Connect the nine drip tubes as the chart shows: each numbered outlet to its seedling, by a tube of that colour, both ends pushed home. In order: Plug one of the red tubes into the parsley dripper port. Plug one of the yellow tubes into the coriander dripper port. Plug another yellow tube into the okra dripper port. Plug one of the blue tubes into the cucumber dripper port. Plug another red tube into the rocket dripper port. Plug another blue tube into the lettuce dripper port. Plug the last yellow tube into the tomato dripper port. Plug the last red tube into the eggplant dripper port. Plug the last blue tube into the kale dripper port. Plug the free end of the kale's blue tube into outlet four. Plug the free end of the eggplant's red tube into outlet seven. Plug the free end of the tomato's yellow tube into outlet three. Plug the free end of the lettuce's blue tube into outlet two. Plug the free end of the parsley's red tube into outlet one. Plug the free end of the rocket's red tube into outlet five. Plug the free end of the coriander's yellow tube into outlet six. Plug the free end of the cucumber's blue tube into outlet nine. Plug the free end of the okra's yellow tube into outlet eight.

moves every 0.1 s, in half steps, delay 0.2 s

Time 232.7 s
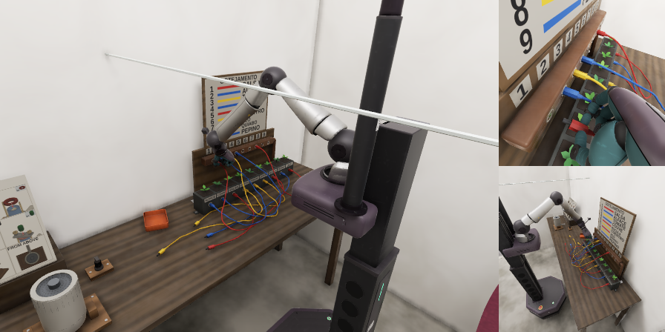C526 R467662580467591525572507569001t518535605i519558607m507545563r490542556l478542551e522550525

R500496502495500494500
R497496506491498491500
R491494511485498485500
R489496515482498484500
R488496517487498487500
R488496517491498491500
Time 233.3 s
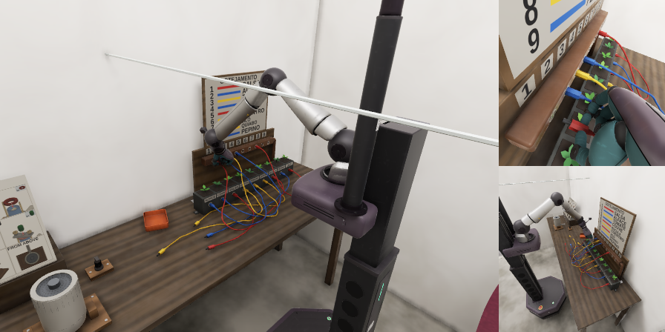C526 R466662581472594519572507569001t518535605i519558607m507545563r490542556l478542551e522553528

R489496515
R491496513
R495498509
R496498504
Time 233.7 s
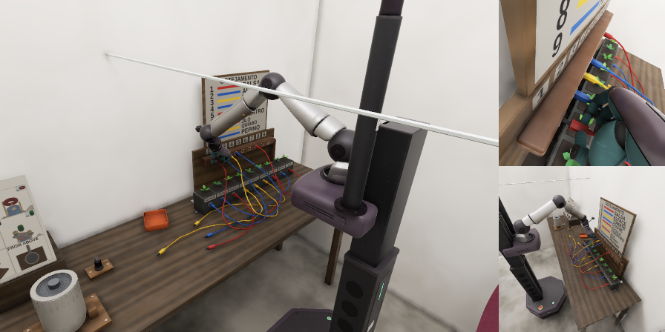C526 R463662583478596514572507570001t518535605i519558607m507545563r490542556l478542551e522556529

hold
hold
hold
R494496505
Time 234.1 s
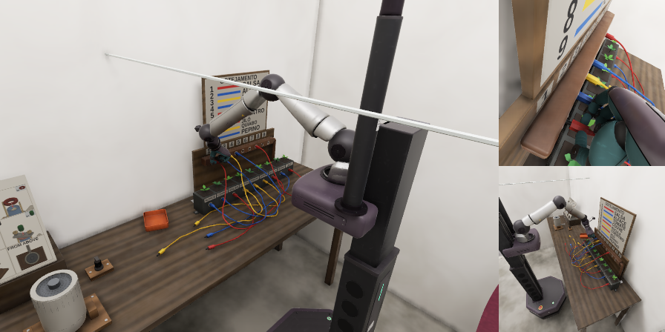C526 R463662584478597514572507570001t518536605i519558607m507545563r490542556l478542551e521557530

R489496509
R485496511
R485496511
R483496512
R483496512
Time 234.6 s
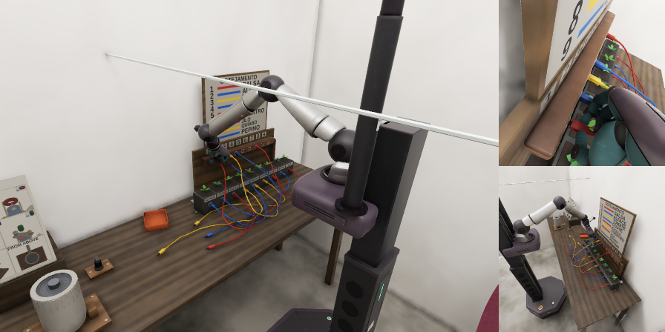C526 R462662585478597514572507569001t517536605i519558607m507545563r490542556l478542551e521558530

R485496509
R487494507
R487494507
hold
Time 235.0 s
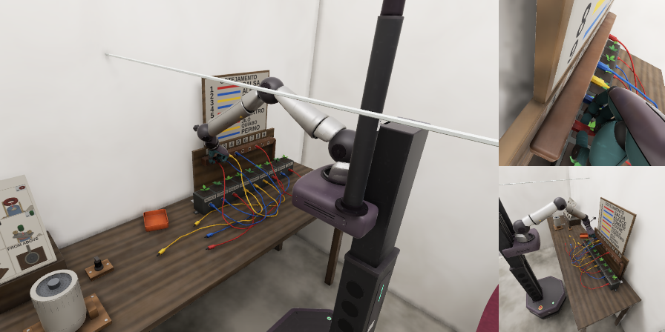C526 R461662585478597514572507569001t517536605i518558608m507545563r490542556l478542551e520560530

hold
R492494505
R498496500
R502496498
R502496496t502515492i503484490
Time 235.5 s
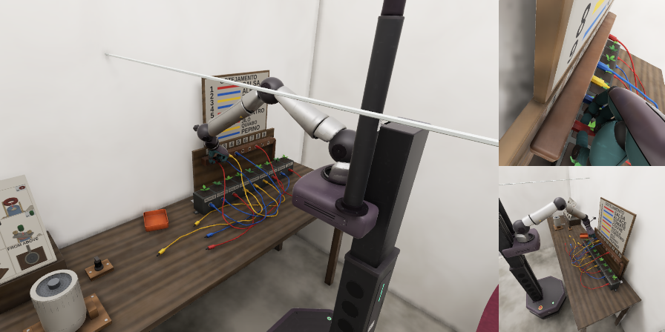C526 R461662585478596514572507569001t517536605i518558608m507545563r490542556l478542551e520559530

Rt500505497i501494497
Rt499499500i499501500
R500496498t499496501i499502500
Rt500496500i500503500
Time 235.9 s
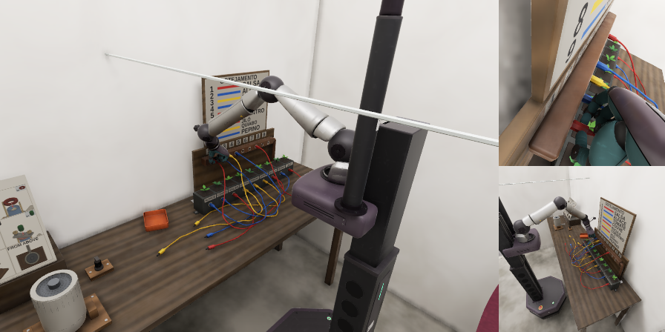C526 R461662585477596514572507569003t517535605i518560608m507545563r490542556l478542551e521558530

Rt500497500
Rt500499499
Ri500500499
R502494500t500498500i499502499m500499502r500499502l500499501
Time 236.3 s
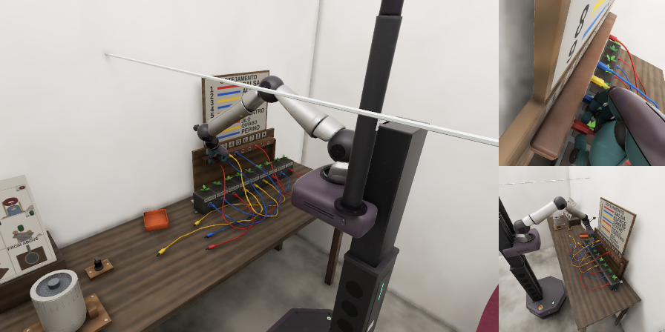C526 R461662585477596514571507570008t517531605i518563608m507545563r490542556l478542551e521558530

R506484497m500499506r500499504l500499503
R509472493t500498501m500500507l501498506
R519464484500494500500m500500506r500499506l500500504
R527460471502488500500m500500506l500500502
R541460448502478500500r500499505l500500502
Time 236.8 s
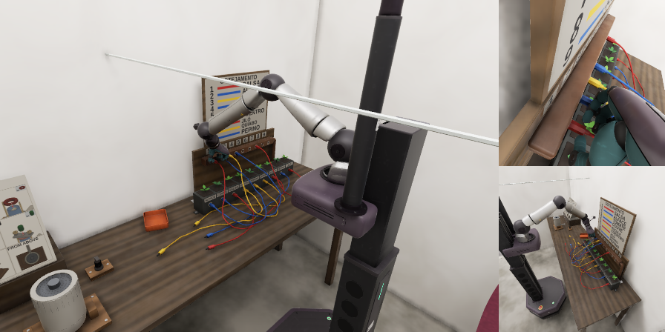C526 R462658584477596514571507570011t517529606i518565607m507544569r490541561l478540555e522555529

R551464423502472500500t501500500r500500502e539412462
R555478398502466500500r500500502
R551494383502462500500l500500502
R546506373502462500500r500500501
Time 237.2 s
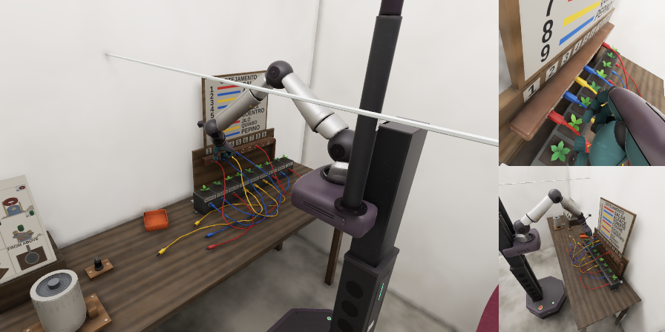C526 R469652572475596512559506580011t517529606i517565607m507544573r490540565l478540557e528541524

R544510371502462500500m500500501
R542510370500462500500
R542510370500462500500l501499501
R542510370502460500500
